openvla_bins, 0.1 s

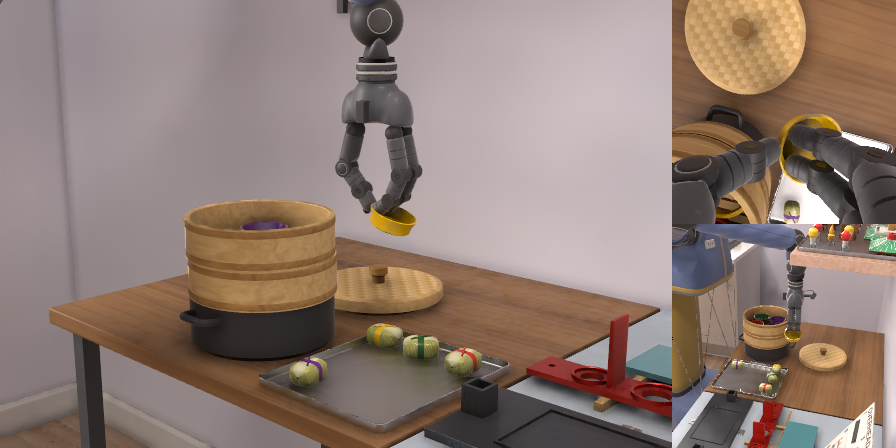R 62 -35 1373, 1 97 23, 85 11 -52, 4, tips 0 -14 175, 15 14 177, -15 12 178. Base. Camera 471, -1 -98 -22

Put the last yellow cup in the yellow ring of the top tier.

109 117 122 128 117 125 0 128 128 128 128 128 128 128 128 128 128 128 128
